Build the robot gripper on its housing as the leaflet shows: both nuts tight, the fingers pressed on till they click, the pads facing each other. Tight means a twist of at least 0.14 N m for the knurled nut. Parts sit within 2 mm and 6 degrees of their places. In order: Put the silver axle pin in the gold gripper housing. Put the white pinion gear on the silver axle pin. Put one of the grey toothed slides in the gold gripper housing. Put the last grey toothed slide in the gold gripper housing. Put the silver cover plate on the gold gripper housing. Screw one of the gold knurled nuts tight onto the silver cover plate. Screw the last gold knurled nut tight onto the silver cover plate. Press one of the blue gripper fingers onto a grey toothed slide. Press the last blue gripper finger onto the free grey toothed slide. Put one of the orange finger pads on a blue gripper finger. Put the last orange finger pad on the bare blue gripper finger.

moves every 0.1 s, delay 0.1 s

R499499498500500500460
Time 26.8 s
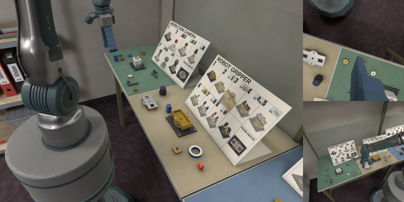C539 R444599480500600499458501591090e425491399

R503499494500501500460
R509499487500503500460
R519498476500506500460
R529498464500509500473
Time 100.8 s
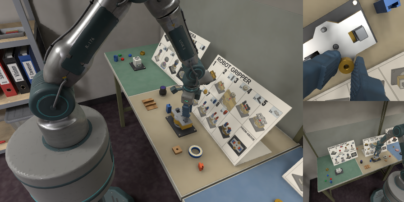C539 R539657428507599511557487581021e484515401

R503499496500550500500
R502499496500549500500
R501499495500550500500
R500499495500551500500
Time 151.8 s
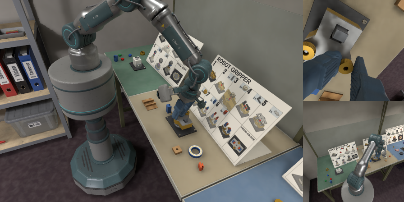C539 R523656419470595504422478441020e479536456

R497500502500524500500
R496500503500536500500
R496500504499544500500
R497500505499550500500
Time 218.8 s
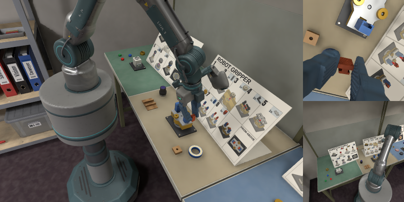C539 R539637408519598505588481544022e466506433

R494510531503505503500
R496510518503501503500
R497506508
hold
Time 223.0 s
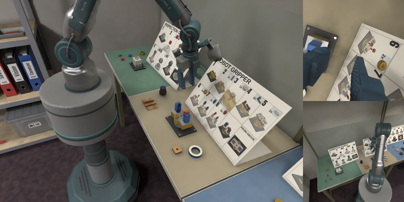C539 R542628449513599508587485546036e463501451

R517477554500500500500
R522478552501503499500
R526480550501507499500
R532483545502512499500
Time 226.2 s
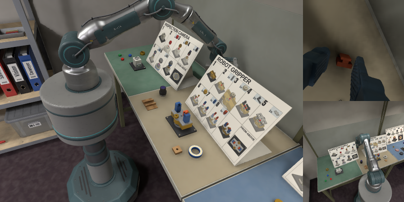C539 R594669499521597506590482460036e504550477

hold
R498498500500500500481
hold
hold
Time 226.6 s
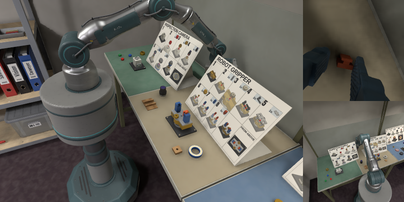C539 R594670499521598506590483460036e504550477

hold
hold
R499496501
R499493501
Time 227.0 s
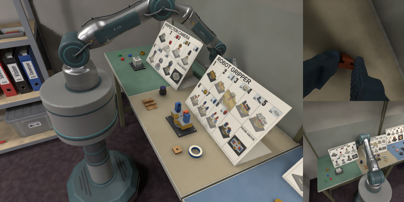C539 R594669499521598506590483460022e504550477

R499491500
R498491500
hold
hold
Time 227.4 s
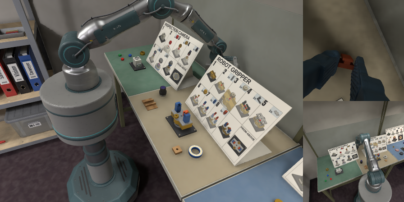C539 R594667499521598506590483460022e504548477

hold
hold
R498489501501505500500
R498478501503510501500
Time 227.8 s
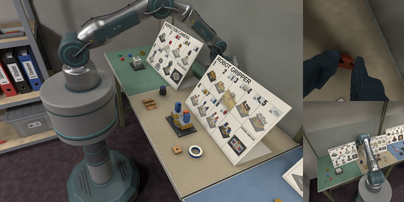C539 R593666499521598506589483458022e503547477

R498464502504513502500
R498456501504513503500
R499451501504511503500
R498449499503507503500
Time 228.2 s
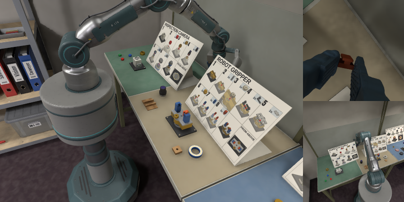C539 R593652499520598507581488443022e500541476

R496448497502500502500
R493447496500493502500
R486448494499485501500
R478451492498478500500
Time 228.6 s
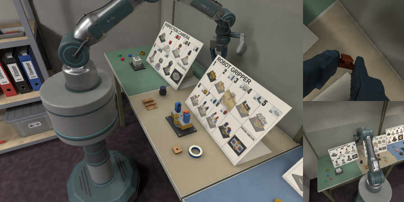C539 R592630498517598510583491445022e495532474

R467459490497471500500
R458468489496467500500
R452480486496465500500
R448490481497466500500
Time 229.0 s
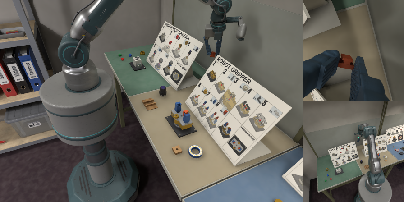C539 R577615494513598512598489485022e484518470

R449500474498470501500
R452507468500475501500
R457513462501480500500
R461517457501485500500
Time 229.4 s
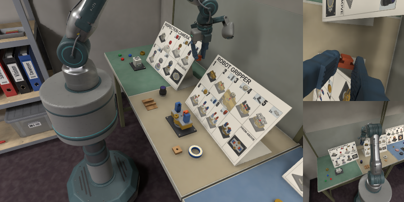C539 R557616482508598515596488526022e471506464

R465519454501489500500
R469521452501493500500
R473522450501496499500
R476522449
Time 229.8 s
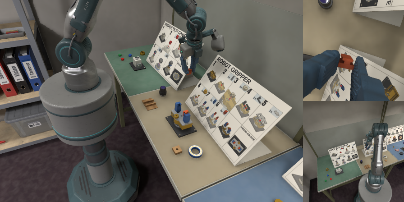C539 R542625460507598520591485540022e464502453

R478523449500500499500
R480523450500501499500
R482522452500501498500
R485520458499502498500
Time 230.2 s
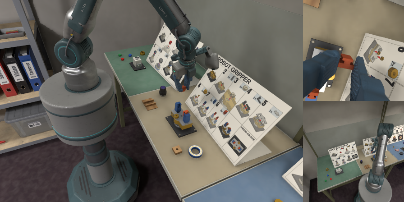C539 R535634442509597521590483539022e465503445

R490518473499502499500
R495515488
R498509497
hold
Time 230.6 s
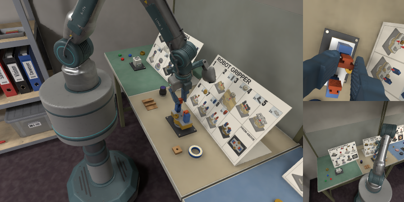C539 R532642432510597521591482538022e467505438

hold
hold
R498500500
R498502500
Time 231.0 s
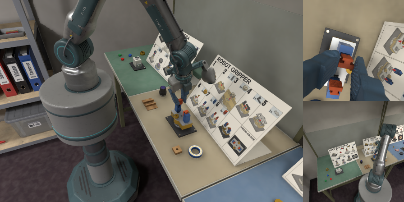C539 R531642431511597520591482538022e467506438

R499503501
R499502501
R499501501
R498501500
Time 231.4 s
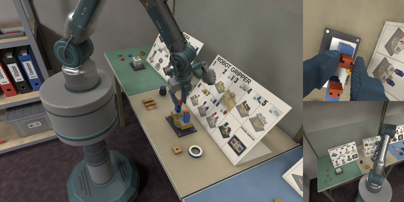C539 R532644432511597520591482538022e468506438

hold
hold
hold
R499502501
R499504501
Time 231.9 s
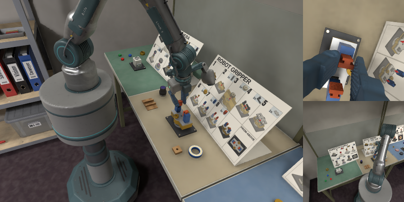C539 R531644431511597520591482538022e468507437

R499506500
R499505500
R498504500
R498503501
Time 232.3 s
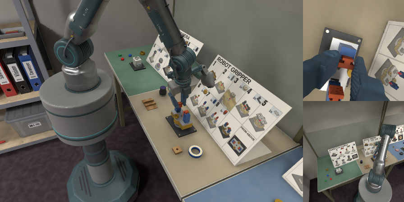C539 R532647431510597520591482538022e470508437

hold
R499500500500500500514
R499499500500500500511
hold
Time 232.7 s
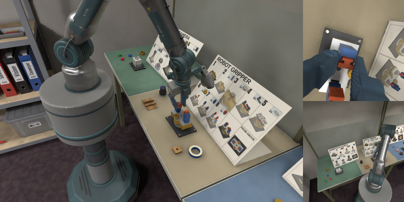C539 R531648431511597520591482538030e471508437

hold
hold
hold
R499491501
R499481501500500499537
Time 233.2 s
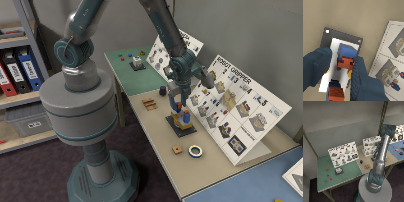C539 R531648432510597520591482538033e471509437

R498468501
R495461501
R488460502
R479465505
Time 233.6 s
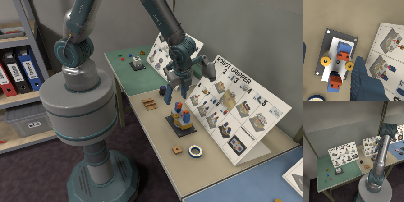C539 R531635432512597520591481538070e463503439

R469471507
R464477508
R470484506
R480489504
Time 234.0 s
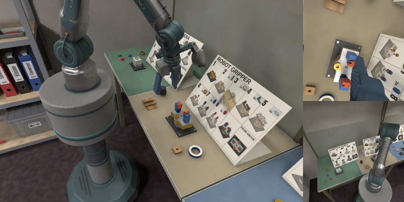C539 R517623435512597520591481538070e445494445

R490494503
hold
R498499501
hold
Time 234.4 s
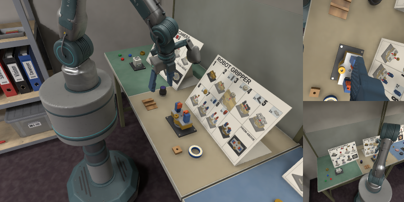C539 R515622435511597520591482538070e443493446

hold
hold
hold
hold
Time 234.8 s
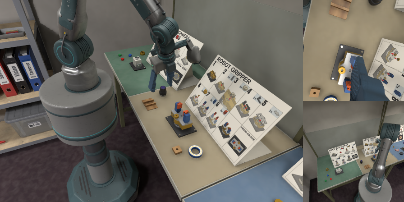C539 R515622435511597520591482538070e443493446

hold
hold
hold
hold
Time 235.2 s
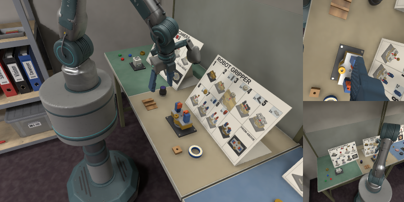C539 R515622435511597520591482538070e443493446

done
